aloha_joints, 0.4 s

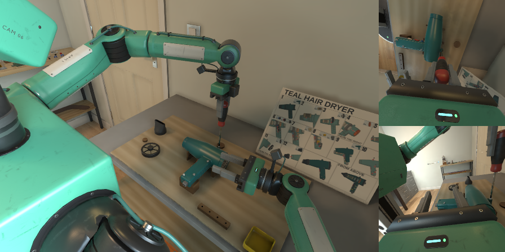R joints 33 60 -42 110 153 -62 95, 471 -176 176, -17 99 0, 99 17 -1, 56. L joints 109 4 -100 70 111 -88 -24, 629 -75 244, 0 -1 -100, 100 1 0, 29. Torso joints 570. Base. Camera 39 -394 651, 64 51 -58, 63 -77 2
[1.903, 0.065, -1.746, 1.229, 1.939, -1.533, -0.427, 0.26, 0.579, 1.046, -0.730, 1.915, 2.669, -1.091, 1.656, 0.51, 0.570, 0.000, 0.000, 0.000]

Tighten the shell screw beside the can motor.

[1.853, 0.061, -1.678, 1.213, 1.869, -1.590, -1.339, 0.00, 0.578, 1.045, -0.731, 1.914, 2.669, -1.091, 1.655, 0.51, 0.571, 0.000, 0.000, 0.000]
